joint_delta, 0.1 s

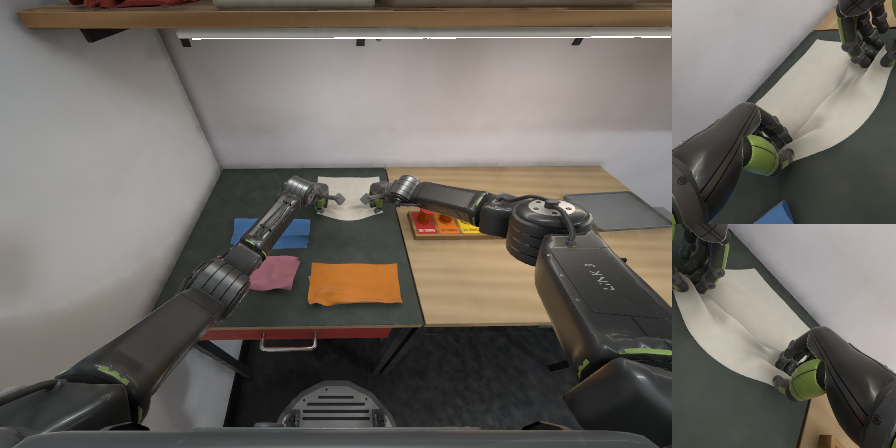R joints 76 23 -104 58 -124 29 -134, 684 -136 837, 13 3 -99, 96 24 13, 10, tips 15 34 124, 21 58 125, 4 59 125, -13 55 122, -28 57 109. L joints 50 1 -35 51 16 -51 16, 682 46 835, 12 -4 -99, -96 24 -12, 6, tips 15 -38 123, 21 -59 125, 4 -60 125, -13 -58 122, -28 -60 109. Torso joints 448. Base. Head 0 49. Camera 102 -1 1415, 66 0 -75, 0 -100 0

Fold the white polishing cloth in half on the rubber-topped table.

R498498500496499497501497t500504500i500499500m500500499r500499500l500499500 L500500500499500500500501t500498500i500502499m500501499r500502500l500502500 B500500500
